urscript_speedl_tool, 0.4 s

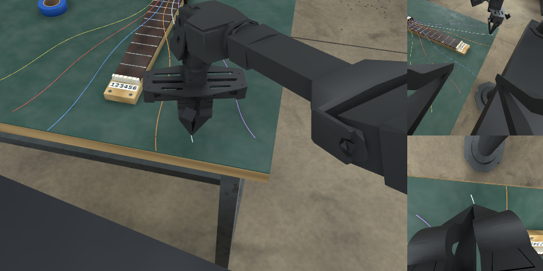R -18 494 423, -7 100 -2, -99 -7 -13, 0. L -338 357 459, 78 62 7, 3 8 -100, 66. Camera 1380, 0 77 63, 100 0 0

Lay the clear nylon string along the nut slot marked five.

speedl(in_tool([-0.008, 0.150, -0.057, -0.41, -0.10, 0.39]), a=5) # right
rq_move(255) # right
speedl(in_tool([0.000, 0.000, 0.000, 0.00, 0.00, 0.00]), a=5) # left
rq_move(0) # left
